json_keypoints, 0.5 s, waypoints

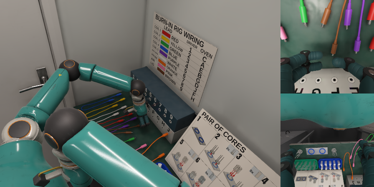R 197 -63 326, 1 0 -100, 0 100 0, 126, tips 0 -75 146, 12 74 147, -12 74 147. L 587 261 48, 14 -5 -99, 15 99 -3, 17, tips 0 18 129, 12 -16 131, -12 -16 130. Base. Camera 169 -317 840, 43 63 -64, 85 -52 6
{"right": {"points": [196.7, -63.2, 446.2, 197.2, -136.2, 326.2, 197.4, 9.9, 326.2], "thumb": [0.0, -74.9, 145.6], "index": [11.5, 73.6, 146.7], "middle": [-11.5, 73.6, 146.7]}, "left": {"points": [570.1, 267.1, 166.6, 589.5, 279.0, 47.3, 583.9, 242.6, 48.5], "thumb": [0.0, 17.5, 129.3], "index": [11.5, -16.3, 130.9], "middle": [-11.5, -16.4, 130.3]}, "base": [0.0, 0.0, 0.000]}

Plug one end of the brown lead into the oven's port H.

{"right": {"points": [196.7, -63.3, 446.2, 197.2, -136.4, 326.3, 197.4, 9.7, 326.2]}, "left": {"points": [562.7, 286.3, 165.5, 581.4, 297.9, 46.1, 575.3, 261.8, 47.2], "thumb": [0.0, 18.0, 129.4], "index": [11.5, -16.9, 130.6], "middle": [-11.5, -16.9, 130.3]}, "base": [0.0, 0.1, 0.000]}
